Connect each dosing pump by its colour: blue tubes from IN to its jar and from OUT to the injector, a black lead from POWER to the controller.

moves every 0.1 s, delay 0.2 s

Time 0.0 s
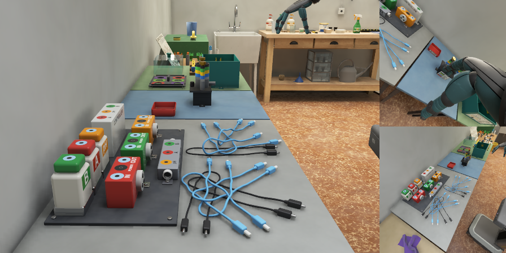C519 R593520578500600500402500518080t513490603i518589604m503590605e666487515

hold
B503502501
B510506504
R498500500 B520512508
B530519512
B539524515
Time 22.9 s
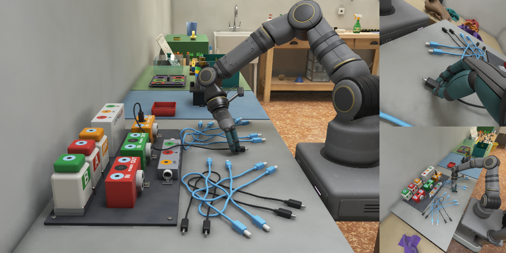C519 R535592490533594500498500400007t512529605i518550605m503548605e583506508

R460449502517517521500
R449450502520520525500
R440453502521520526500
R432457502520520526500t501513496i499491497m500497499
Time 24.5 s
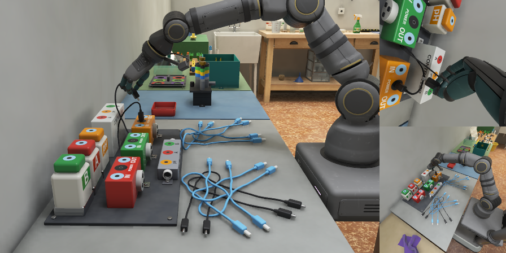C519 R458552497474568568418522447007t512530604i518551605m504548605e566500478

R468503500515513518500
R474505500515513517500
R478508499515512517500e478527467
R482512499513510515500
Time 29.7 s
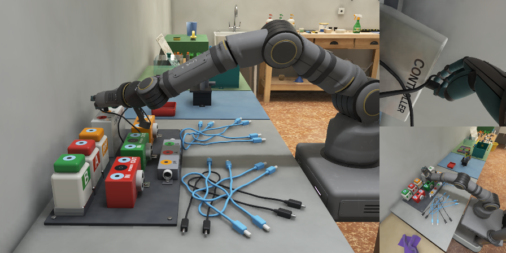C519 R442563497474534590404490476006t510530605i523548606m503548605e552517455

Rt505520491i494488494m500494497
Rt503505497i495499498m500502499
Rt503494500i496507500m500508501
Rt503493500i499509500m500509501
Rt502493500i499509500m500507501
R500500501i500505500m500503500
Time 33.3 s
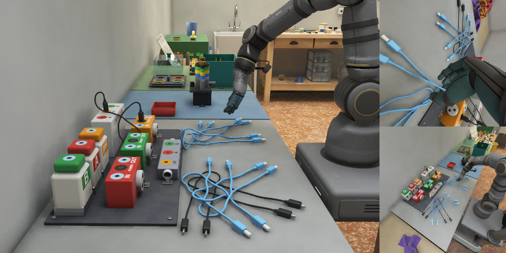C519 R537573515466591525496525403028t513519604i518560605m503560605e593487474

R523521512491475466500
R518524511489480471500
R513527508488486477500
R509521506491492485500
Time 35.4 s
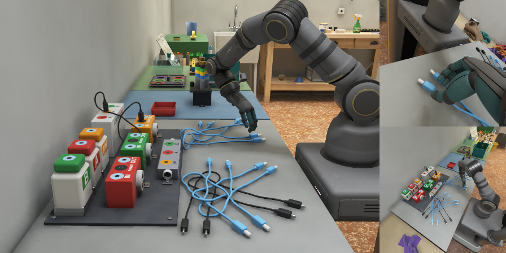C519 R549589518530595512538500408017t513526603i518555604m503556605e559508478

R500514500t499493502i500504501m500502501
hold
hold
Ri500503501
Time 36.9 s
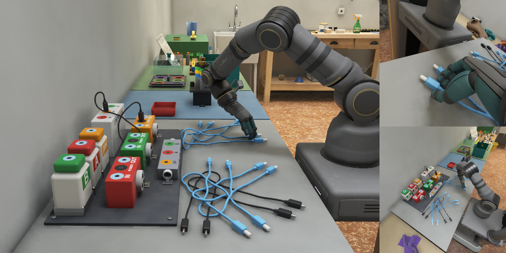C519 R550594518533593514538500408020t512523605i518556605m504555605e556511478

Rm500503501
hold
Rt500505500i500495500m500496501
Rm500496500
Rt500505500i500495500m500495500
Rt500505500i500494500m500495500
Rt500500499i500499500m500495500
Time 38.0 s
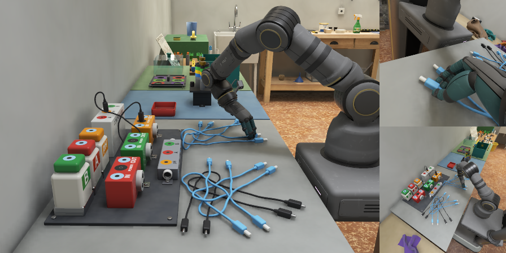C519 R550594518533593514538500408010t512526604i518551606m504547605e556511478

Rt501511497i499491497m500499498
Rt502516495i499489496m501497498
Rt501513496i499491497m500497499
R497495499t501510498i500493498m500498500
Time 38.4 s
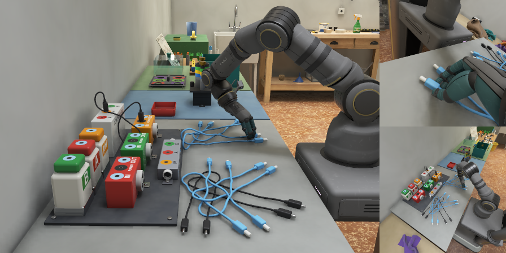C519 R550595518533593514538500408008t513527604i518549605m503546604e556511478

R493487498
R485474495t501510497
R476460492t501511497i499491497m500497499
R466448489499500503500
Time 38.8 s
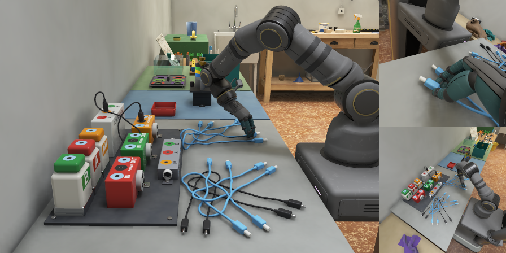C519 R548591518533593514538500408008t512527604i518549606m503547605e557510478

R458441488497501509500
R450439490494502517500t502513496i499490497m500496498
R444442492491502526500t502514495i499489496m501495498
R438450496489502533500t502516495i499488496
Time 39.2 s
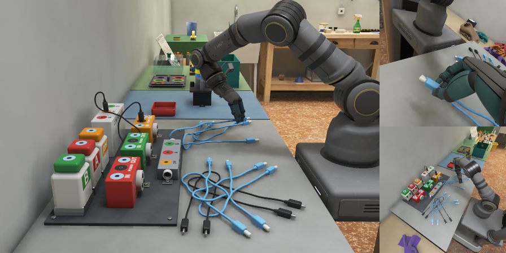C519 R536575514526596512538501407008t512527604i518549606m503546605e560506476

R432459500487503537500
R428469503487503539500
R424478506486503540500m500495498
R422486508486503542500
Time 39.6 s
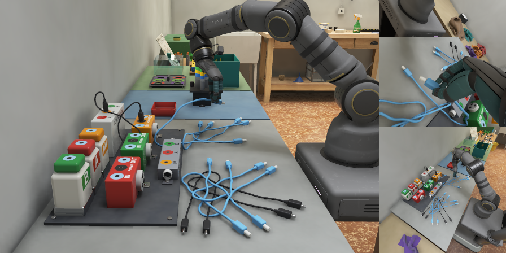C519 R515561513491600500535503406007t512528604i517549606m504546605e561506482

R422493510486503542500
R426498511486504543500
R432503511486504543500
R441508511486504543500
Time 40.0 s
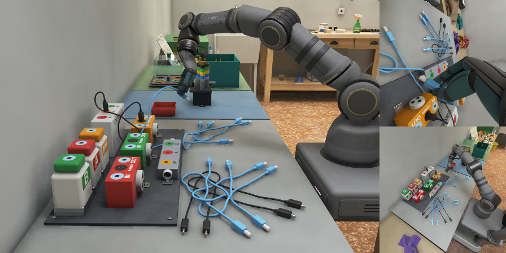C519 R490558515451586486531503405007t512528605i517549606m504546605e559514491

R451513510486504543500
R462519508487504540500
R474524506489504533500
R485523504493503523500
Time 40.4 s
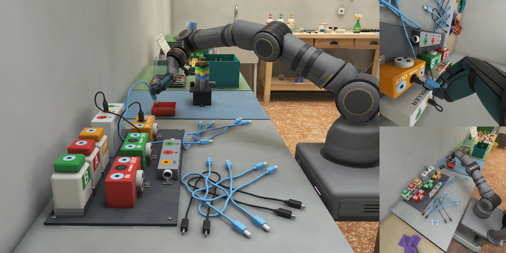C519 R472559517419554478527501404007t512528605i517549606m504546605e557522498

R493516503496503513500
Rt501512496i500491496m500496498
hold
Ri500491497
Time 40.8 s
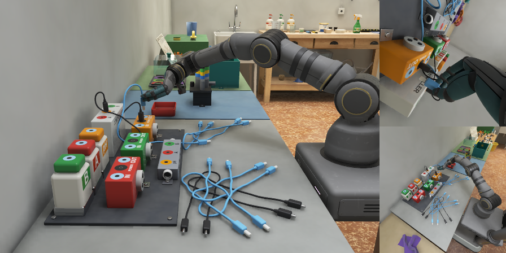C519 R468564518409535477524500403007t512528605i517549606m504546605e557525501

hold
hold
R500506500497500503500
R500511500495500506500
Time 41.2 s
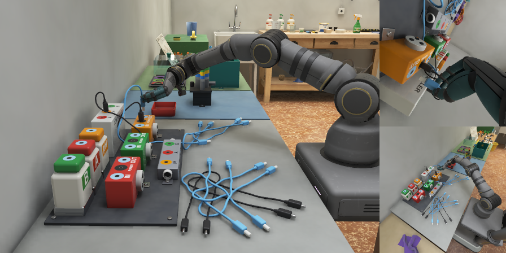C519 R468565518409534478524500403007t512527605i518549606m504546605e557525501

R500514500495500506500
R500512499
R499511499
R499511499
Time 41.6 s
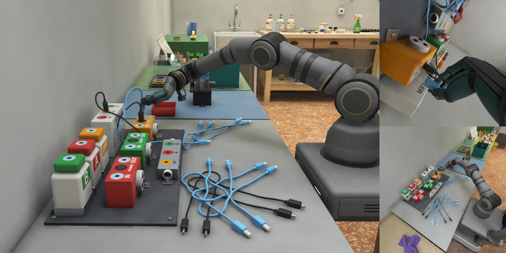C519 R468568518407529476524497403007t512527605i518549606m504546605e557528502

R500509500
R501506501
Rt503514496i499490496m500495498
Rt503515495i499489496
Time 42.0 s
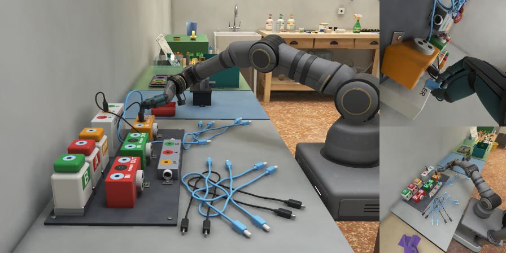C519 R468570518407527476524497403007t511527604i518549606m503546605e557529502

Rt504517495i499488496m500494498
hold
hold
hold
R499497500
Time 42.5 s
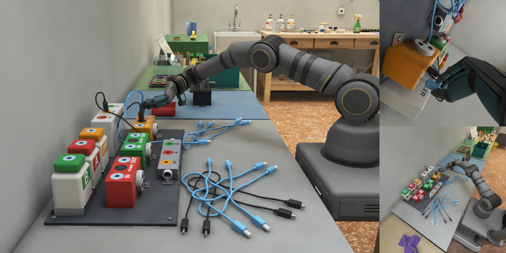C519 R468570518407527476524497403007t510528605i517548606m503546606e557529503

R499491500
R499490499
R500492498t503515495
R501498498t502513496i500490496m501495498
R501503499
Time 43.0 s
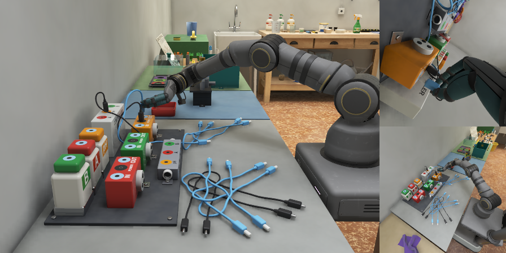C519 R468569518407528476524497403007t511527605i517548606m503546606e557528502

R500507499
R500510499
R500508500
R501506501
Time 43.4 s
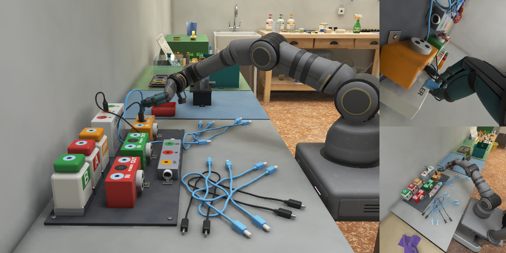C519 R468569517407528476524497403007t511527605i518548606m503546606e557528502

R501503501
Rt503515495i500489496m500494497
Rt503517495
Rt503518494i499487495m500493497
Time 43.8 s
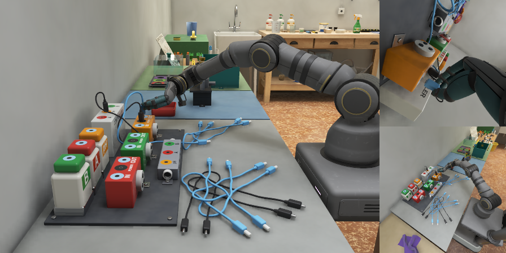C519 R469571517407528476524497403007t511527605i518548606m503546606e557529502

hold
hold
R499505500t504525490i499483493m501491495
R498509500t505529487i499481491m502490494
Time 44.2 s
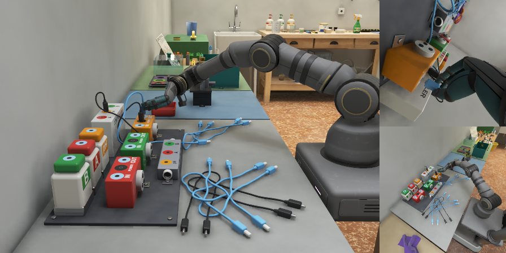C519 R469571517407528476524497403007t511527605i518548606m503546606e557529502

R498513501i497481491
R498517503
R498519504i498481491m500489495
R498522505
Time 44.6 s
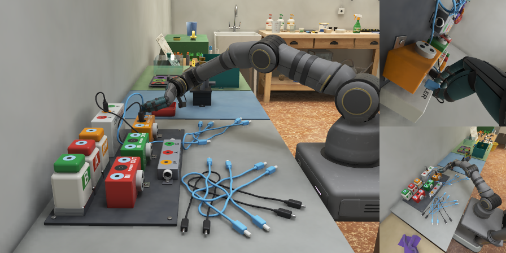C519 R468572517407527476524497403006t510528605i518547606m504546606e556530503

R499522506
R500521506
hold
hold
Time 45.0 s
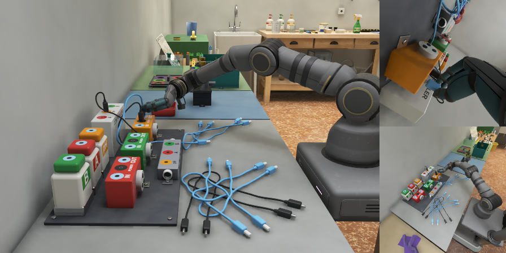C519 R468573517406525475525497403006t508529604i517548606m503547606e556532503

hold
hold
R499508500
R499502498
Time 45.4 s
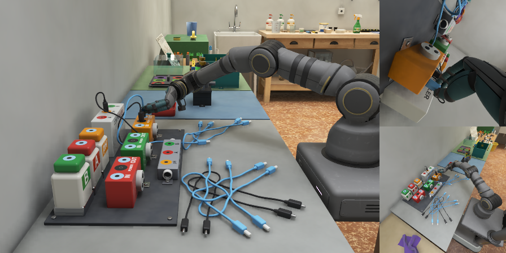C519 R468574518406525475525497403006t509528604i517548606m503546606e556533504

R499498498
R499496498
R499496499
hold
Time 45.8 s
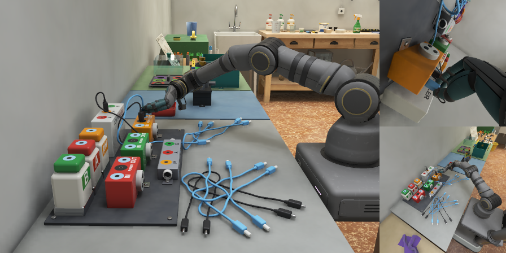C519 R468573518407527476524496403006t511528605i517548606m504546606e556530503

R499497499500500499500
hold
hold
hold
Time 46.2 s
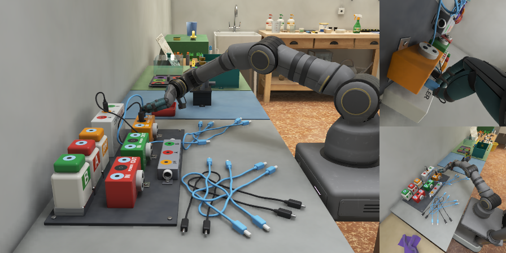C519 R468573517407529476524496403006t511528605i517548606m505546606e556530502

hold
Rt504521491i500487494m499494496
Rt502507497i501499498m499504498
Rt502496500i500508500m499510500
Rt501495500i500509500m500511500
Rt500494500i499509500m500509501
Rt500495500i500504500m500504500
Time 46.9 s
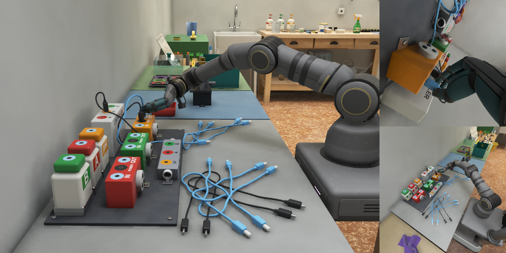C519 R468573517407528476524496403013t513526604i518551605m504551605e556530502

Rt500498500i500501500
Rt500501500
Rt500501500
hold
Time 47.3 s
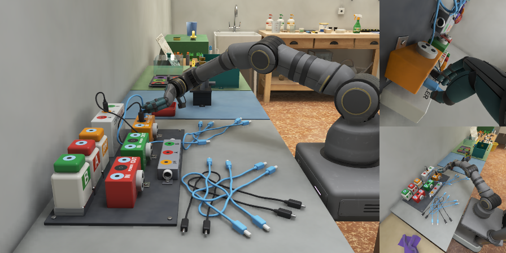C519 R468573517407529476524496403023t513522604i518557605m504557605e556530502

hold
R506497501t500497500i500503500m500503500
R512494503
R521490505
R528486507500499499500
R531483507500495492500
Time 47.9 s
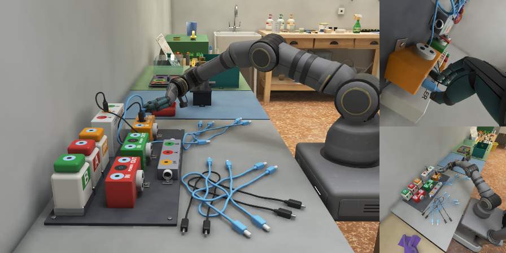C519 R471571518407529476524496403028t513519604i518560605m504560605e557527502

R531482505500491482500
R529484501501487473500
R527487497503485466500
R527492492505486462500
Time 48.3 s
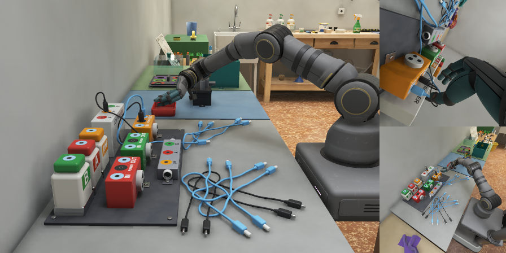C519 R481567519414541470530493405029t513519604i518560605m504560605e560522502

R528497488507487461500
R530502484509489460500
R531506481511490460500e494497487
R531510479514492461500e493492482
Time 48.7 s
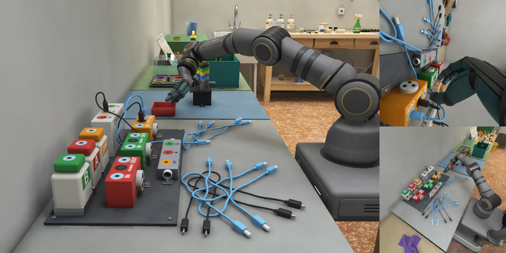C519 R490566516442573463539484409029t513519604i518560605m504560605e558524500

R530513479517494462500e493489478
R528517479519495462500e491492473
R525520480522497463500
R520524482524499464500
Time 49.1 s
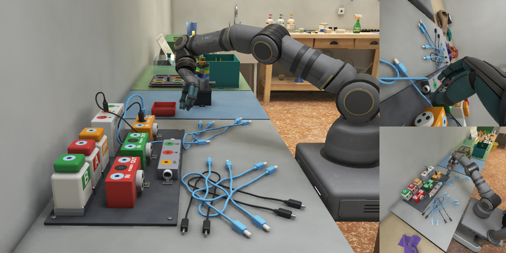C519 R501571510480594473539483409029t513519604i518560605m504560605e556521494

R515526485525500467500
R510529488524500472500
R506530491520501478500
R503522495514500486500
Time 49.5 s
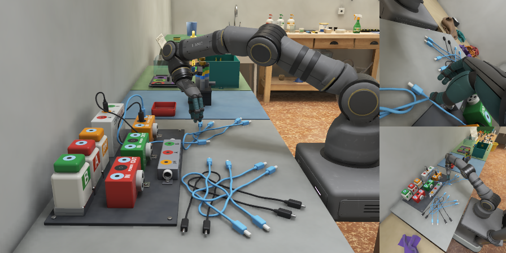C519 R508579506516599498535493406029t513519604i518560605m504560605e551523485

R502513497
hold
hold
hold
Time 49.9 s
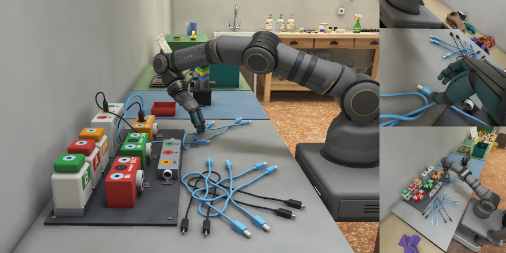C519 R509584505527596510534500406029t513519604i518560605m504560605e548526482

hold
R498509499500498499500
R497518498501496498500
R497525498501496498500
R498524499
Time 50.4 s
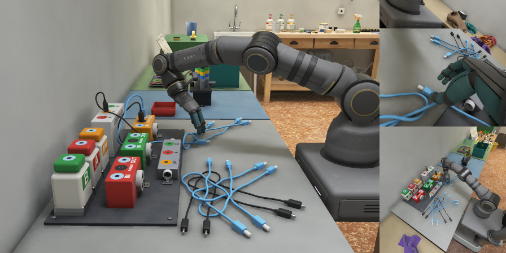C519 R509585505528595511535500406029t513519604i518560605m504560605e548527482

R499520499
R499515500500499500500
hold
hold
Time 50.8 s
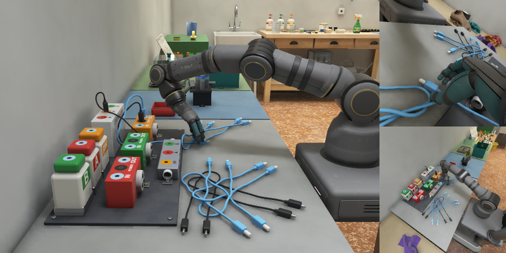C519 R508593504529595512538500407029t513519604i518560605m504560605e546531482

hold
hold
Rt498499500
hold
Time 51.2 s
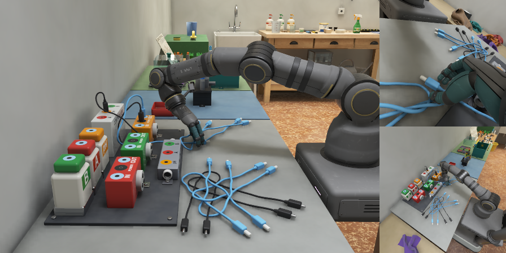C519 R508594504529595513538501408028t514519604i518560605m504560605e546532482

hold
Rt497499500
Rt497498500
Rt497499500i500499500m500499500
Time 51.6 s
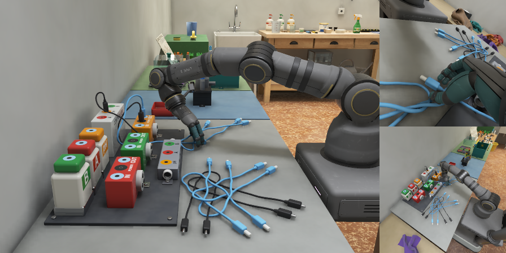C519 R508594504529595513538501408028t514519604i518560605m504560605e546532482

Rt498504500i500495500m500495500
Rt499504500
Ri500495500m500495500
Rt499504500i500494500m500495500
Ri500495500m500495500
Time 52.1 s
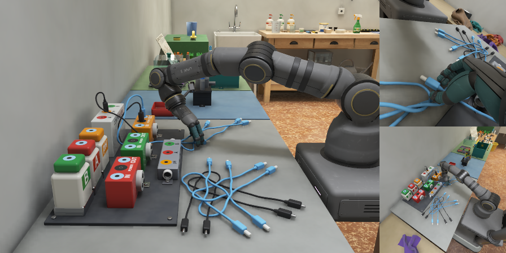C519 R508594504529595513538501408022t514521604i518556605m504556605e546532482

Rt498504500i500494500m500495500
Rt498504500i500494500m500495500
Rt498505500i500494500m500495500
Rt498505500i500499500m500495500
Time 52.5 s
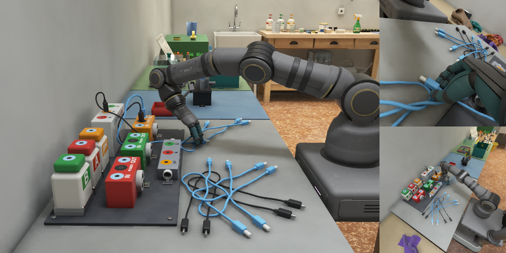C519 R508594504529595513538501408014t514523605i518550606m504550605e546532482

Rt498501499m500495500
Ri500500499m500495500
Rm500495500
Rt499508499i500495499m500499499
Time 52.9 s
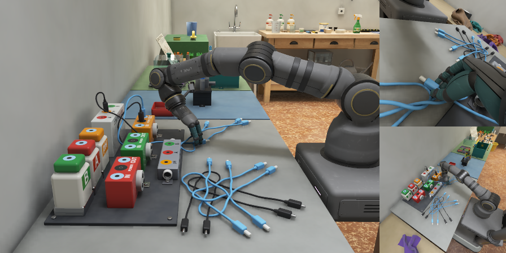C519 R508594504529595513538501408010t514524605i518549606m504545605e546532482

Rt499513497i499491497m500498498
Rt500519495i499488496m500497497
hold
R500494499
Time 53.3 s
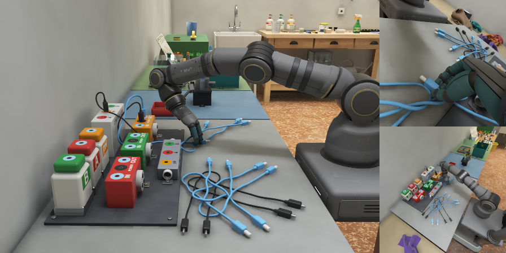C519 R508594504529595513538501408008t514525605i518547606m504544605e546532482

R500485498
R500475496495500505500m500495498
R499468493488500512500
R499467490481500520500
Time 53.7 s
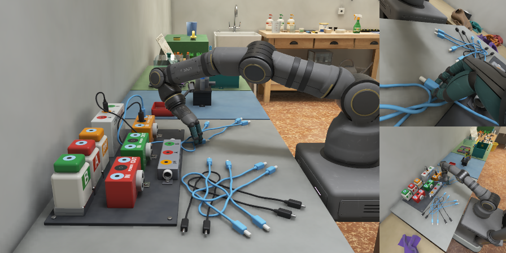C519 R508592504529595512538500408007t513526605i518548606m503544605e547530482

R498469487476500526500
R497472483474501531500
R496475479474502535500t501517494i499488495
R494476474475504537500
